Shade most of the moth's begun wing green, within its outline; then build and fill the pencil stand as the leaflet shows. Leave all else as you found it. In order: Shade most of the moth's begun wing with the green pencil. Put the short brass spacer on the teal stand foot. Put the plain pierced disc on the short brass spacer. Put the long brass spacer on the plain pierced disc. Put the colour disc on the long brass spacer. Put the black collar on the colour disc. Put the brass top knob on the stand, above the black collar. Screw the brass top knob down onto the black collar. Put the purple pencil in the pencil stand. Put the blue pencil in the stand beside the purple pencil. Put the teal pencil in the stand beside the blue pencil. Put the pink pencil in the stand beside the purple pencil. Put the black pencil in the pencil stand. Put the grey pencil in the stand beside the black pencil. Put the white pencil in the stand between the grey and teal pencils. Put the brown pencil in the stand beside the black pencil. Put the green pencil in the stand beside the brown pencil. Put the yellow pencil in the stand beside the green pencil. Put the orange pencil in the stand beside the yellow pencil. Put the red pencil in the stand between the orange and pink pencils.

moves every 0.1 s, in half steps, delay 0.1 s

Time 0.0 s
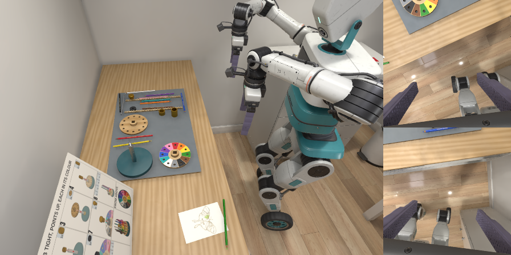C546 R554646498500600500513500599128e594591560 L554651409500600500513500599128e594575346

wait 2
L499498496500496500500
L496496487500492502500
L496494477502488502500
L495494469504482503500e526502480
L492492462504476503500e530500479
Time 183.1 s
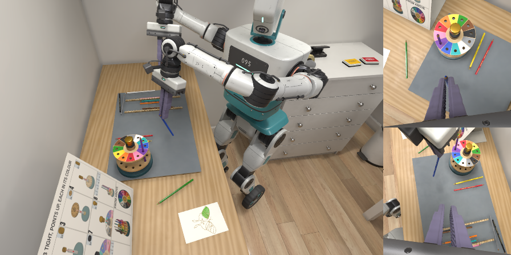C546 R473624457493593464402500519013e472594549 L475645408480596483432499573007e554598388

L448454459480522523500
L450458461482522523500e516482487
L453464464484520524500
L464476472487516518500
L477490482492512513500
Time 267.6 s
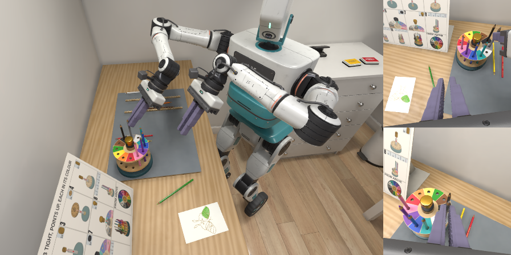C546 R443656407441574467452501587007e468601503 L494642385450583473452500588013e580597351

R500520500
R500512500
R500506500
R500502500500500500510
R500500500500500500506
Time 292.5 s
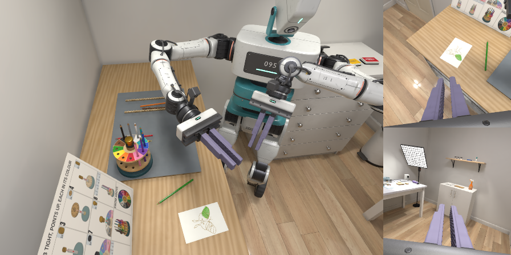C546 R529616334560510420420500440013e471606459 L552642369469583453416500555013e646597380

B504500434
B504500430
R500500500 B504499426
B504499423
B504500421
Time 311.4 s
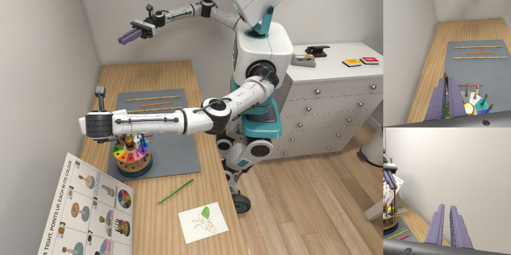C546 R420616503442510419419500559013e524606596 L431637396475562575595499532006e518607368

L500506498
hold
hold
hold
L500508500
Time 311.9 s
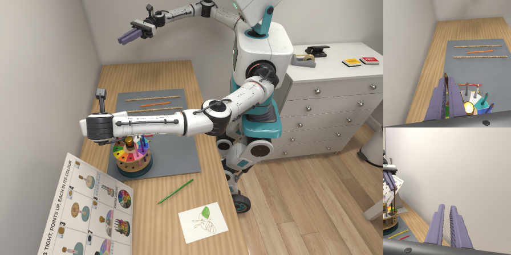C546 R420616503442510419419500559013e524606596 L431639396475562575595499532006e519608368

L500518500
L500532500
L502544500
L502548500
L500544500
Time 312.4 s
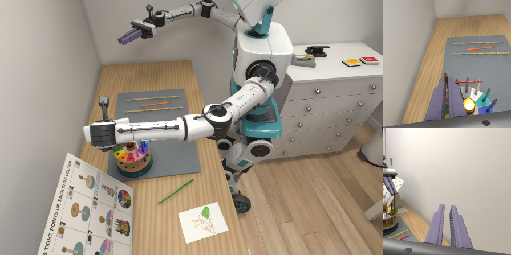C546 R420616503442510419419500559013e524606596 L431647396475562574595499532006e520611367

L500534500
L500524500
L500514500
L500508500
hold
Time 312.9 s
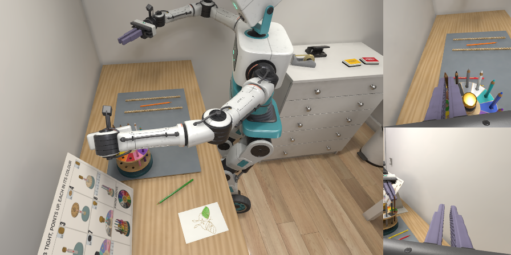C546 R420616503442510419419500559013e524606596 L431654396475562575595499532006e520615366

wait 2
L500504500
L500512500
L500520500
L500524500
L500520500
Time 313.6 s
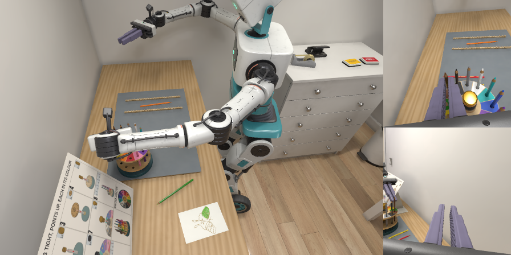C546 R420616503442510419419500559013e524606596 L431656396475562575595499532006e520616366

L500514500
hold
L500502500500500502510
L500502500500500500507
hold
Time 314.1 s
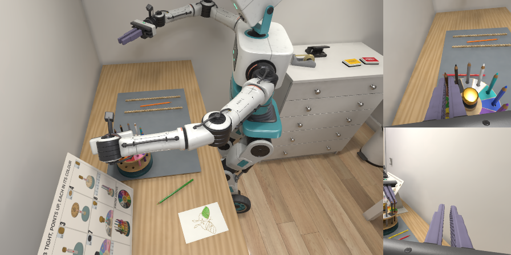C546 R420616503442510419419500559013e524606596 L431659396475562575595500532006e521617365

hold
hold
hold
hold
hold
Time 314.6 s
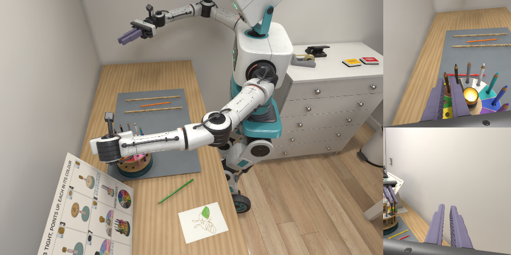C546 R420616503442510419419500559013e524606596 L431660396475562575595499532013e521617365

hold
L501496496
L504490490
L507476483
L509464473
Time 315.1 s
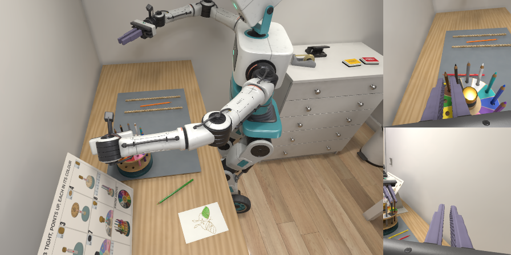C546 R420616503442510419419500559013e524606596 L432658395475562575595499532013e521617365

L511454469498498498500
L513452472497496493500
L515464472496490485500
L516480476495486479505
L518498477494482477500
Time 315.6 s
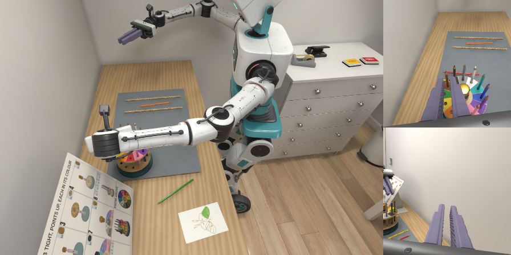C546 R420616503442510419419500559013e524606596 L435648388475564572593495536013e521612365

L518510477494480473500
L518514477495478471500
L518514479493478470500e502482500
L520512479493480470500e504484503
L522512479492480472500e496490501
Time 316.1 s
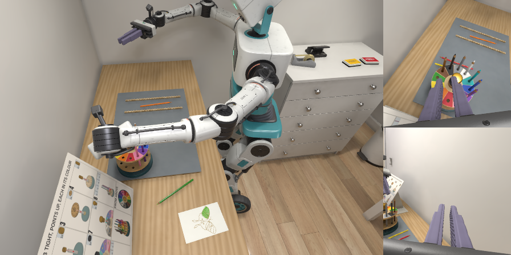C546 R420616503442510419419500559013e524606596 L440650381481575563578473556018e523609364

L520516477493478470500
L520514479493478470500
L519510481492480472500
L522512479492480472500
L522514477493478470500
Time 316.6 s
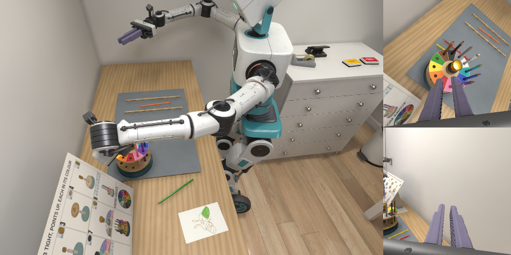C546 R420616503442510419419500559013e524606596 L446653375490583555556459572018e522607366

L522516477492478472500
L522520477492478474500
L524522478490476474500
L524526478490474474500
L524528478490474476500
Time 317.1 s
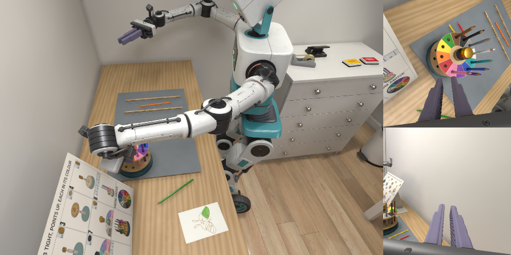C546 R420616503442510419419500559013e524606596 L452658368501588547527455585018e519607368

L526528476487476478500
L526526476488476476500
L526526478490474476500
L524528480490474476500
L526528478487476478500
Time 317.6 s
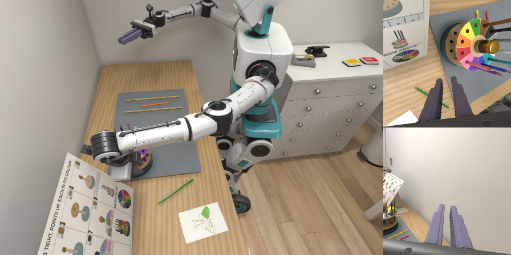C546 R420616503442510419419500559013e524606596 L459666362511591539495461592018e520608367

L526530478487476478500
L530536479490474476500e493508505
L532542479490474476500e495510503
L534548479487474478500e501512496
L536554480487474478500e503522494
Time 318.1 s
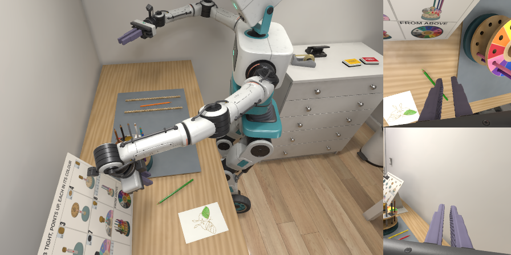C546 R420616503442510419419500559013e524606596 L467676356523592533465476591018e519610367

L536554480487476478500e496524499
L535554482487476478500
L531550485489478480500
L527542486490480484500
L518528489494486489500
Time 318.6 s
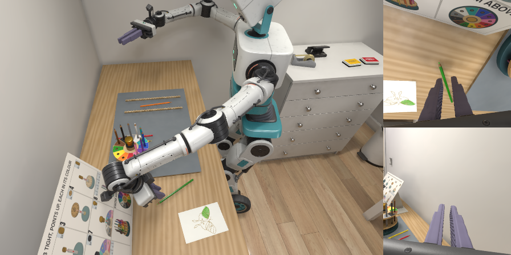C546 R420616503442510419419500559013e524606596 L476690351534589530442495582018e518617367

L511516494497492493500
L504508499
L502502500498500500500
L500500500
hold
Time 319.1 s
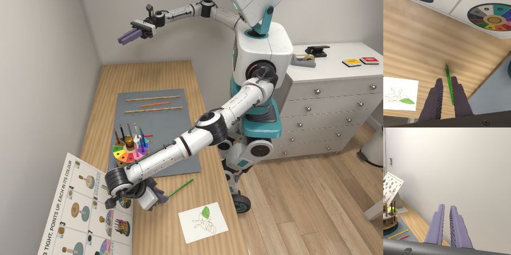C546 R420616503442510419419500559013e524606596 L479693350536588529438500578018e518620368

hold
L500504500
L500510502
L499520504
L499526506502500498500
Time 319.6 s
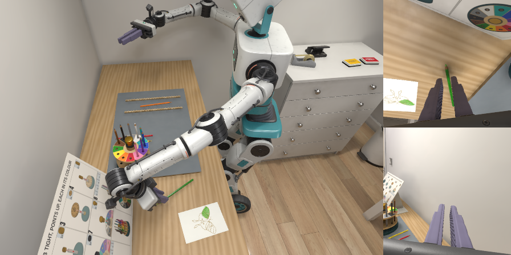C546 R420616503442510419419500559013e524606596 L478695351536589529438500578018e518620368

L499524504
L500518502
hold
hold
L498500500500500500481
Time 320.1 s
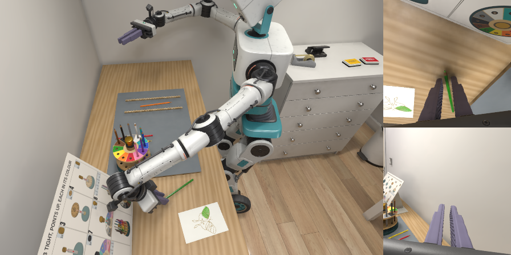C546 R420616503442510419419500559013e524606596 L478700351537588530438500578018e516624370

hold
hold
hold
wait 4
L500494500
L500482500
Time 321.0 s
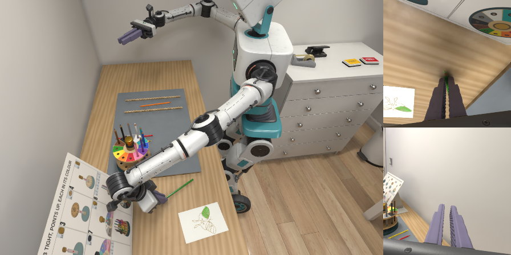C546 R420616503442510419419500559013e524606596 L478700351537588530438500578007e515624371

L498466502497502504500
L493454505495508507500
L487442508494514513500
L480434511493518517500e541448472
L475432514490522521500
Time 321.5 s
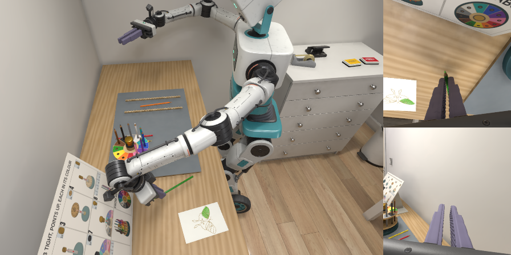C546 R420616503442510419419500559013e524606596 L477691352535590526441500581007e522615364

L473432516488524522500
L471434515488526522500
L471434515488526522500
L471438515490526523500
L471442517492526525500
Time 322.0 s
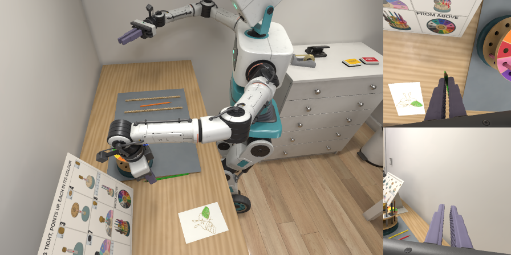C546 R420616503442510419419500559013e524606596 L469671356517598508463499593007e532606359

L471450517494526525500
L468456519496526526500
L468460521498526526500e522494491
L468460521498526526500
L470460521500526526500
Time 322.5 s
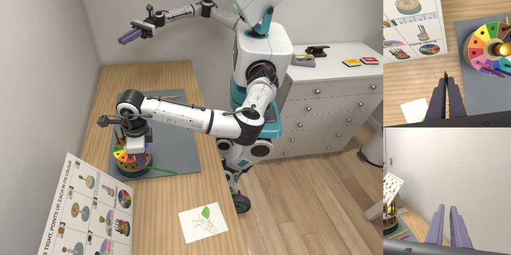C546 R420616503442510419419500559013e524606596 L461658361496600501486499599007e539604356

L470462521500526526500
L470462521500526526500
L470462523502526527500
L470466523506526527500
L469468525508526526500
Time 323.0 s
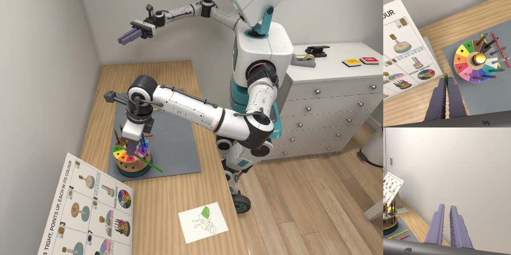C546 R420616503442510419419500559013e524606596 L452646367469595505513499599007e544606354

L469468525508526526500
L471468526508526526500
L471470526508526526500
L473472526510526526500
L473476526512524524500
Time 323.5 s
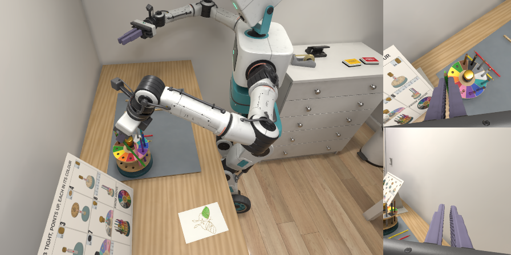C546 R420616503442510419419500559013e524606596 L445638374452585520536499593007e547608352

L473480528512524524500
L473488528514526523500
L475494526517526521500
L477496527517526521500
L477496529517526521500
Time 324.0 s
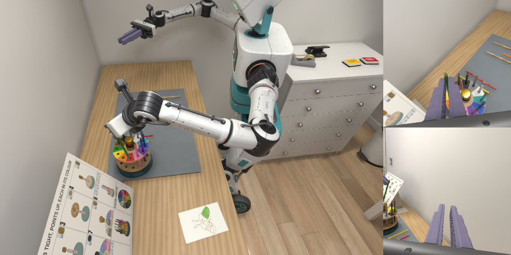C546 R420616503442510419419500559013e524606596 L437633382442568545560498580007e548611352

L479498527517524521500
L480500523515522519500
L485504518512518514500
L490510513509512510500
L495510507
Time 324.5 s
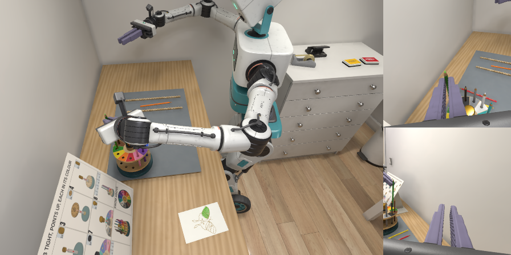C546 R420616503442510419419500559013e524606596 L431633388444550566576499565007e543612353

L500508502500502502500
hold
L500502500
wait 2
L500502500
hold
L500504500
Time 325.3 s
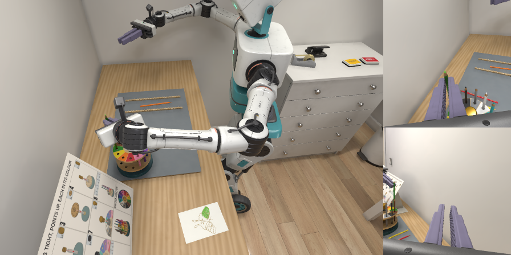C546 R420616503442510419419500559013e524606596 L431635389444548568578500563007e542612353

L498504500
L498504500
L500506502
L500508502
L500510500
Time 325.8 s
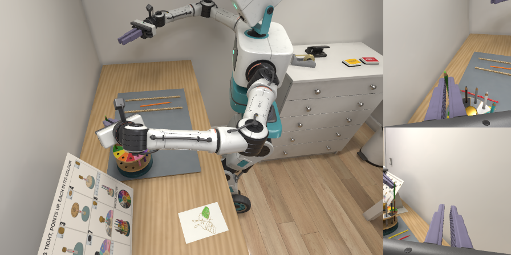C546 R420616503442510419419500559013e524606596 L430636390444548568578500563007e542612353

L500510498
L500508500
hold
hold
hold
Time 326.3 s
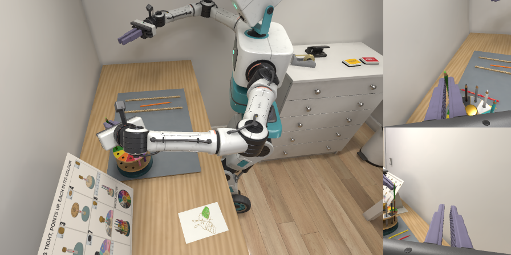C546 R420616503442510419419500559013e524606596 L430638390444548568578500563007e542613353

L500508500
L500518500e504496501
L500532500
L500542500
L500550498
L500544500
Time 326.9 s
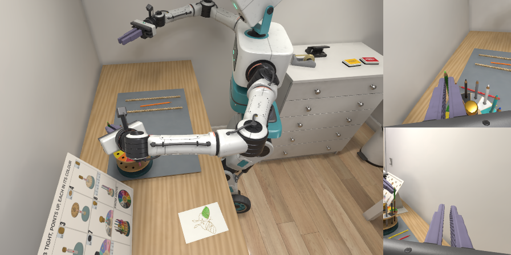C546 R420616503442510419419500559013e524606596 L431645390445548568578500563007e543613353

L500532500
L500522500
L500514500
L500508500
L500504500
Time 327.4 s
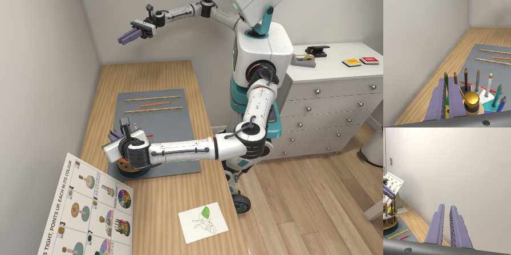C546 R420616503442510419419500559013e524606596 L430653390444547568578500563007e542615353

hold
hold
hold
L500504500
L500512500
L500520500
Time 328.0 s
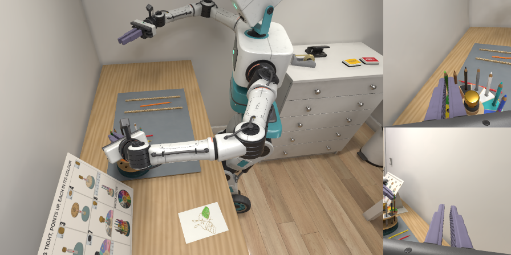C546 R420616503442510419419500559013e524606596 L431654390444548568578500563007e542615353

L500524500
L500520500
L500512500
L500506500
L500502500500500500510
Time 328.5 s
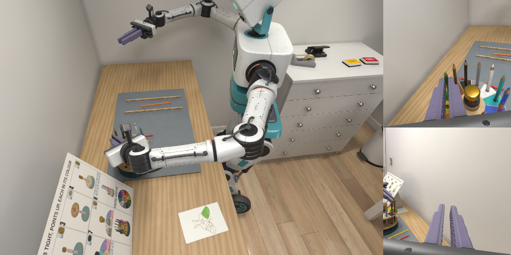C546 R420616503442510419419500559013e524606596 L431659390444548568578500563007e542616353

L500500500500500500506
hold
L500500500
hold
hold
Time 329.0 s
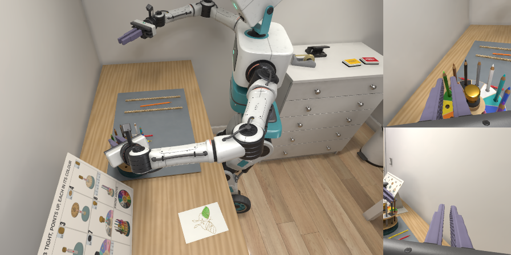C546 R420616503442510419419500559013e524606596 L430659390444548568578500563013e542616353

hold
hold
hold
hold
hold
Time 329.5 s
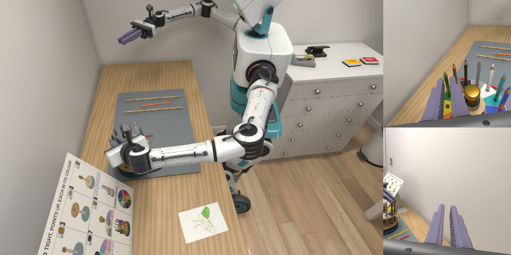C546 R420616503442510419419500559013e524606596 L430659390444548568578500563013e542616353

hold
hold
hold
L503498496
L508492491
L515478482
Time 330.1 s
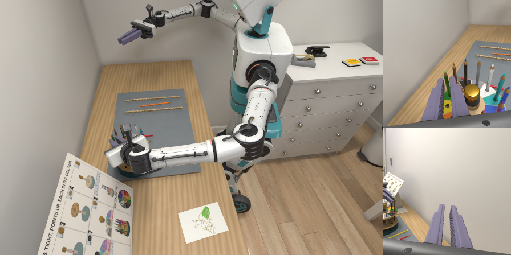C546 R420616503442510419419500559013e524606596 L431659389444548568578500563013e542616353

L520466477
L521454483497502504500
L519448495491504507506
L514456512484506510500
L509466530479506515500
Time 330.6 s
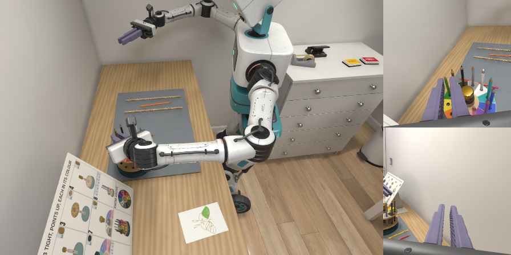C546 R420616503442510419419500559013e524606596 L436648386444549567579506561013e548616351

L505478543475508518500
L504482551470510519500
L503486553470510519500
L503486553470508521500
L503488553470510519500
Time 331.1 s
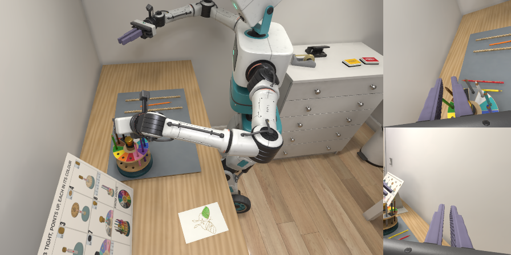C546 R420616503442510419419500559013e524606596 L437642398440555558579535550019e552616350

L504488551470510519500
L502492547470510519500
L504498539469512517500
L505504533467512515500
L506508527467512513500
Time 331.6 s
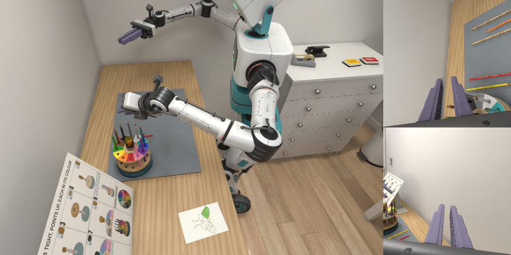C546 R420616503442510419419500559013e524606596 L438640411435559547575561528019e551615351

L506508525469512513500
L504508525469512513500
L504510523467512513500
L504510523467512513500e487486506
L504510523467512513500
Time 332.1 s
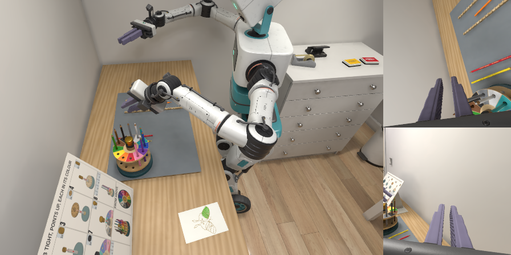C546 R420616503442510419419500559013e524606596 L440643418431563536567574498019e547614352

L505508521466514511500
L507512519466514509500
L509512518466514507500
L510512516466514507500
L508512513466514507500
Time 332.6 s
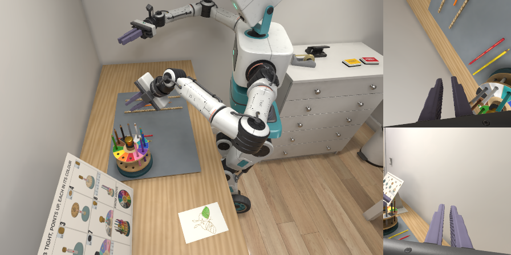C546 R420616503442510419419500559013e524606596 L441646423429567524558574466019e542610354

L508514513467514505500
L508514512467514505500
L510516512466514507500e480482513
L510520512467514505500
L509530508465514502500
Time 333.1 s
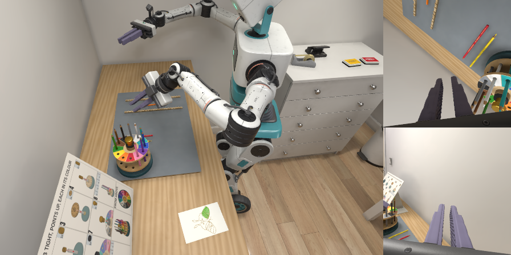C546 R420616503442510419419500559013e524606596 L444650427428568512547561437019e536607357

L510546502465514502500
L511560496465514500500
L512572492466514498500
L510578491466516498500
L510580489466516498500
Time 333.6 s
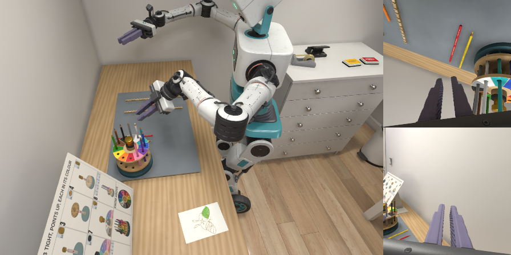C546 R420616503442510419419500559013e524606596 L447665426428570499537536414019e529606360

L512580488466514496500
L512578488468514497500e468510521
L510570489470512497500
L508558491474510498500
L505542495482508499500e484526510
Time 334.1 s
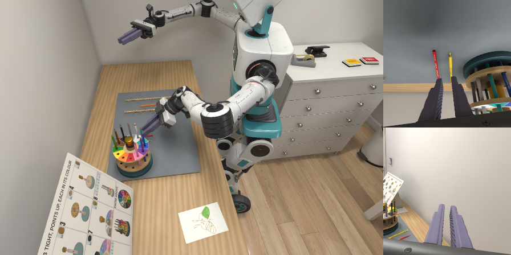C546 R420616503442510419419500559013e524606596 L449685423429569487525507403019e521610366

L505526497490506500500e493522505
Le500514500
hold
hold
hold
